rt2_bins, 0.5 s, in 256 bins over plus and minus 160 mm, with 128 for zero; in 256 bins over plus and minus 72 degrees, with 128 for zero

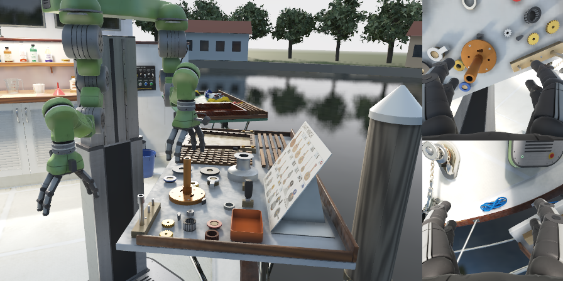R 301 -395 107, 0 0 -100, 0 100 0, 126, tips 18 -74 147, 18 74 147, -18 74 147, -18 -74 147. L 413 -35 196, 0 0 -100, 15 -99 0, 120, tips 18 68 147, 18 -68 147, -18 -68 147, -18 68 147. Base. Camera 1178 -772 549, -64 72 -28, 74 67 2

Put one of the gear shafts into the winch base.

0 128 127 128 128 128 128 0 128 128 128 128 128 128 128 128 128 128 128 128 126 57 74 129 127 176 80 128 120 128 128 141 128 128 141 128 128 115 128 128 128 128
